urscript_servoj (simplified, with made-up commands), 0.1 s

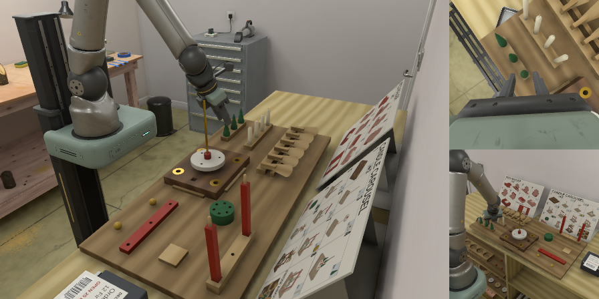R joints -11 12 3 134 52 24 -92, 428 172 955, 21 39 -89, 86 -50 -2, 37. Torso joints 518. Base. Camera 903 -687 1381, -42 77 -48, 88 48 -1
servoj([-0.1980, 0.2124, 0.0481, 2.3328, 0.9009, 0.4232, -1.5982])
rq_move(169)
set_torso([0.518])
set_base([0.000, 0.000, 0.0000])

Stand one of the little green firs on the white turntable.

servoj([-0.1953, 0.2227, 0.0525, 2.3329, 0.9119, 0.4158, -1.6097])
